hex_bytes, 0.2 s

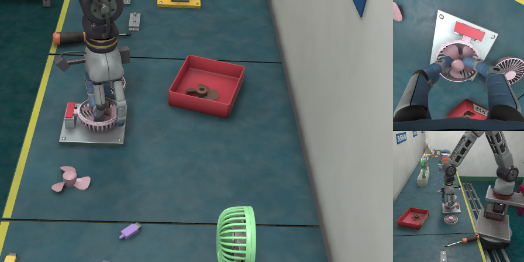R -141 790 985, 0 100 0, -36 0 93, 19, tips 20 -19 147, 18 16 144, -18 49 146, -18 -50 147. Base. Camera 839, 4 65 76, 100 -6 0

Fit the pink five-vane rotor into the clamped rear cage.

7FA8067C0800800800F65800800800800800800800800800800800800800800800
